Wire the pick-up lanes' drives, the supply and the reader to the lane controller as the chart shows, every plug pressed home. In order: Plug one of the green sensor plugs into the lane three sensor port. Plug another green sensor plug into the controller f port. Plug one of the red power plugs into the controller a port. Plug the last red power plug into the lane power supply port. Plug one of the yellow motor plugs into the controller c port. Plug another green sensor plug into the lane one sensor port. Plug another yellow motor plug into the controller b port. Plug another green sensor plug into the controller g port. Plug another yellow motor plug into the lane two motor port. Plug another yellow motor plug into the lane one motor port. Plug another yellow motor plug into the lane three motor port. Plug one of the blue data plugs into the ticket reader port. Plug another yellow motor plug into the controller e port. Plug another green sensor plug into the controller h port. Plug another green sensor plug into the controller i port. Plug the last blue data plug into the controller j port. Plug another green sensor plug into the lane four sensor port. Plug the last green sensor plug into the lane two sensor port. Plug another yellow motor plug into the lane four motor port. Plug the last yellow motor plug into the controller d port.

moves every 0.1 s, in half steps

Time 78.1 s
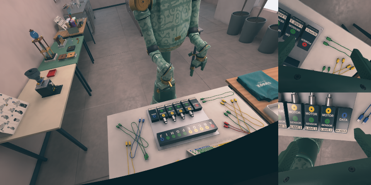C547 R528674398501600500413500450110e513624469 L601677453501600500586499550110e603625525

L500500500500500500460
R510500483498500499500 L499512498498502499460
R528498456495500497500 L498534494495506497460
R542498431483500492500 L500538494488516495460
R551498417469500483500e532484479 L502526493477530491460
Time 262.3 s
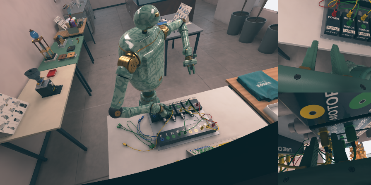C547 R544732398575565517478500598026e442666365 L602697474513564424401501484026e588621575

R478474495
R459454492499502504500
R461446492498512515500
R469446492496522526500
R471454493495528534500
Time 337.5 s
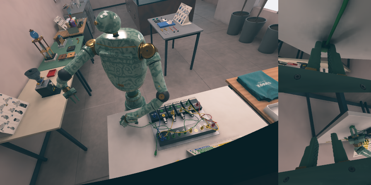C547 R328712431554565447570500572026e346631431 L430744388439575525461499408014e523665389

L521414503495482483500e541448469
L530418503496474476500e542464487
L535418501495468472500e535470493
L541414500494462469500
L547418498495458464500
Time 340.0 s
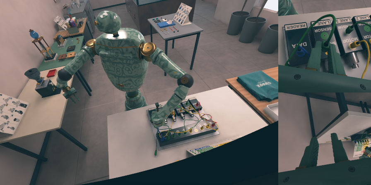C547 R328712431554565447570500572026e346631431 L519719391513568572598500482014e554635387

L511522510
hold
hold
hold
hold
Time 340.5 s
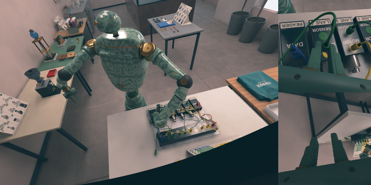C547 R328712431554565447570500572026e346631431 L521722392512567573599500484014e554636387

hold
hold
hold
L503502526
L505506550502498499500
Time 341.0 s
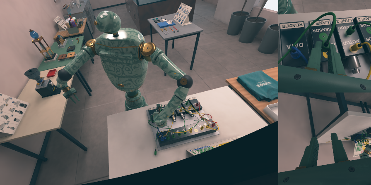C547 R328712431554565447570500572026e346631431 L521722394512567573599500484014e555636388

L507510558
L507516550502500501500
L504524532
L502526514
L499518504
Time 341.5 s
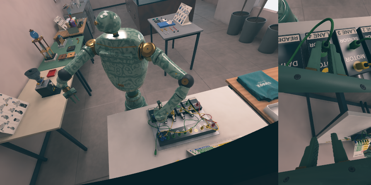C547 R328712431554565447570500572026e346631431 L522728405512566574599500484014e557639391

hold
hold
hold
L502502499
L502506501
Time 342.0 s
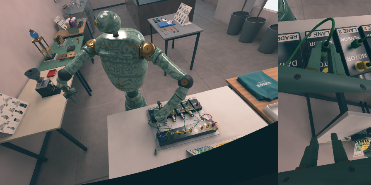C547 R328712431554565447570500572026e346631431 L522729405512566574599500484014e556639391

L502508501
L502508499
L500510500
L501510502
L501510502
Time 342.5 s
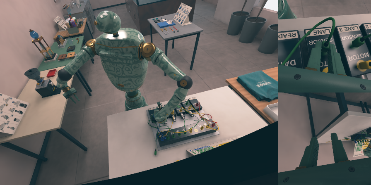C547 R328712431554565447570500572026e346631431 L522731405512566574599500484014e555641391

L501512502
L501512502
L501512502
L501512502
L501512502
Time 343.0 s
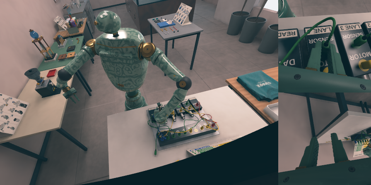C547 R328712431554565447570500572026e346631431 L522733405512566575599500484014e554642390

L500500500500500500500
hold
hold
hold
hold
hold
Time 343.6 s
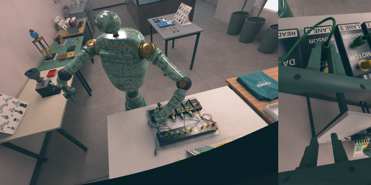C547 R328712431554565447570500572026e346631431 L522733405512566575599500484014e554642390

L501500502498500501515
L501500502498500501512
hold
L498484486
L494458462
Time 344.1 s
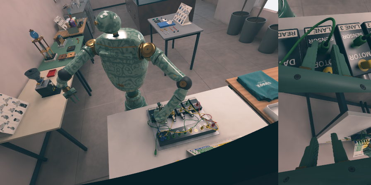C547 R328712431554565447570500572026e346631431 L522732404512566574599500484026e555641390

L490432445494500502500
L488416439482502503500
L486416429470502504500
L482422416464502505500
L481442404463502508500
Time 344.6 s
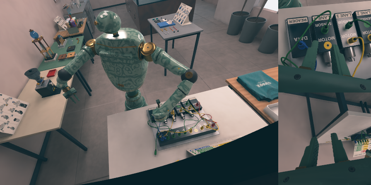C547 R328712431554565447570500572026e346631431 L518711386510580559599500483026e561628391

L478462392459502509500
L477478388456504507500
L476490384454504508500
L473504381455502510500
L474516383455502510500
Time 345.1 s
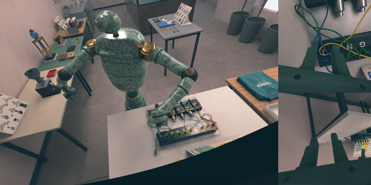C547 R328712431554565447570500572026e346631431 L512706354504597522598500480026e559626388

L476532391455502510500
L477550394453502510500
L481568410457504509500e474532488
L484580424461504508500
L488580447469502506500
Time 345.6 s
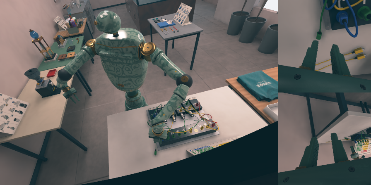C547 R328712431554565447570500572026e346631431 L507721327496599484598500478026e551634384

L492576469477500506500
L496552486486500504500
L499524498
hold
L500500500
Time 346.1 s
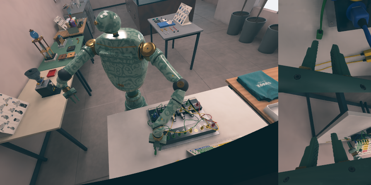C547 R328712431554565447570500572026e346631431 L505732323494596474598500478026e548640384

hold
L500500500
L498502501
L496506501
L496508499
L496508499
